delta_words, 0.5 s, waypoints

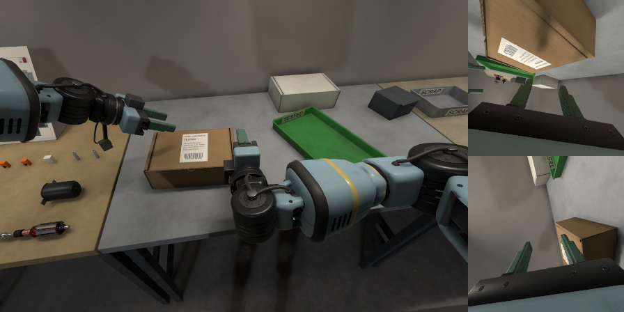R 17 348 370, -7 20 98, 2 98 -20, 58. L -186 348 465, 68 58 45, -56 0 83, 52. Base. Head -5 46. Camera 499, 0 72 69, 100 0 0

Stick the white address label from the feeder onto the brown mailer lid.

R right 38 up 20 near 10 tipaway 0 open 12 L left 36 up 20 near 16 tipaway 0 open 18 B500500500
